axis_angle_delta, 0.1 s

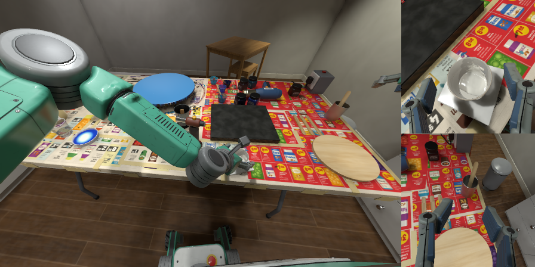R 477 -637 264, 65 -40 -64, -53 -85 0, 45. L 383 -169 64, 50 -63 -60, -79 -62 0, 90. Base. Head -4 47. Camera 121 -11 480, 67 -5 -74, -7 -100 0

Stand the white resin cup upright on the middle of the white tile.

right position: 0.0 0.0 0.0
left position: -1.0 1.4 4.3; rotation: 0.56 0.06 0.83 0.1
base: 0.0 0.0 0.0
